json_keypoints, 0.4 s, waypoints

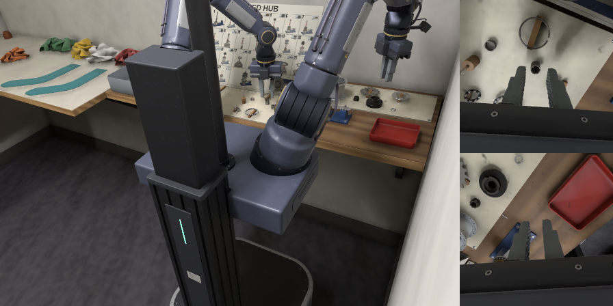R 463 -320 997, -3 4 -100, -72 -70 0, 15. L 417 70 889, 0 0 -100, 25 -97 0, 27. Base. Camera -661 -476 1501, 67 46 -58, 51 -86 -9
{"right": {"points": [466.8, -324.9, 1117.2, 475.6, -308.2, 997.3, 450.2, -332.8, 997.3]}, "left": {"points": [416.8, 70.3, 1009.4, 423.4, 47.7, 889.5, 411.5, 92.8, 889.4]}, "base": [0.0, 0.0, 0.000]}

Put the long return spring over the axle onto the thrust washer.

{"right": {"points": [472.9, -369.1, 1097.9, 487.9, -359.9, 977.9, 458.2, -379.0, 977.9]}, "left": {"points": [416.7, 70.4, 1009.5, 423.2, 47.7, 889.5, 411.4, 92.8, 889.4]}, "base": [0.1, 0.0, 0.000]}
